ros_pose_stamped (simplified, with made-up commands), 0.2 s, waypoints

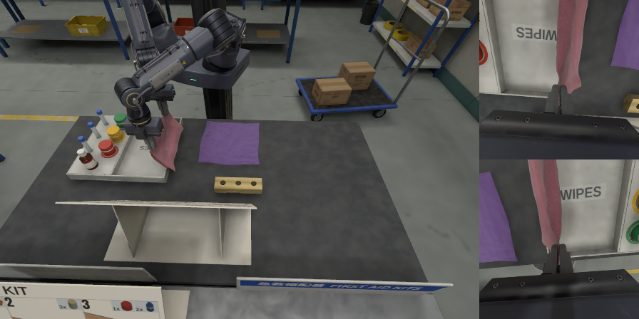R 435 70 128, 0 0 -100, 34 -94 0, 2. L 612 136 127, 0 0 -100, -34 94 0, 2. Base. Camera 1019 638 747, -59 -24 -77, -38 92 1
right_pose: {position: {x: 0.4348, y: 0.0702, z: 0.1278}, orientation: {x: 0.985, y: 0.172, z: -0.002, w: 0.001}}
right_gripper: {position: 0.0025}
left_pose: {position: {x: 0.6118, y: 0.1356, z: 0.1275}, orientation: {x: 0.172, y: -0.985, z: 0.001, w: 0.002}}
left_gripper: {position: 0.0025}
base: {forward: 0.0000, left: 0.0000, turn_left: 0.000}

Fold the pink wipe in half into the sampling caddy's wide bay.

right_pose: {position: {x: 0.4454, y: 0.0423, z: 0.1041}, orientation: {x: 0.985, y: 0.172, z: -0.001, w: 0.002}}
right_gripper: {position: 0.0056}
left_pose: {position: {x: 0.6222, y: 0.1067, z: 0.1035}, orientation: {x: 0.171, y: -0.985, z: 0.002, w: 0.000}}
left_gripper: {position: 0.0055}
base: {forward: -0.0001, left: 0.0001, turn_left: 0.000}
